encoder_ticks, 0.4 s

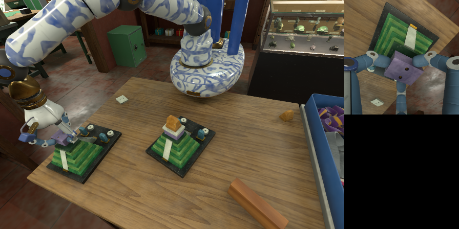R joints 20 59 -14 56 13 65 57, 611 -283 923, 1 -1 -100, 0 -100 1, 41, tips 0 -29 133, 25 13 133, -25 13 132. Torso joints 571. Base. Camera 777 189 1318, -65 -31 -69, -37 93 -7
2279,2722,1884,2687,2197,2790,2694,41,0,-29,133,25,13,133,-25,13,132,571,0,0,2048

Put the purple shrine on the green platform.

2280,2729,1885,2692,2198,2776,2693,26,0,-27,133,13,10,127,-13,11,127,571,0,0,2048
